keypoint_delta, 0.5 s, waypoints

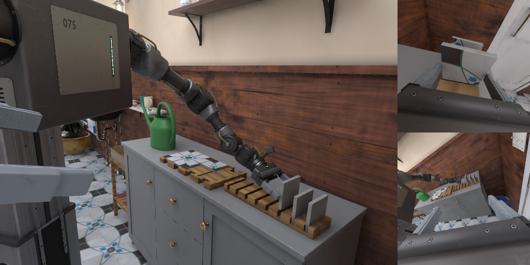R -138 70 220, 57 34 75, 71 26 -66, 110. L 316 415 822, 56 38 -74, -80 1 -60, 99. Base. Camera 505, 0 24 97, 100 -2 0

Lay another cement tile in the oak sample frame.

R499500500 L457416602455600566440605553 B500500500
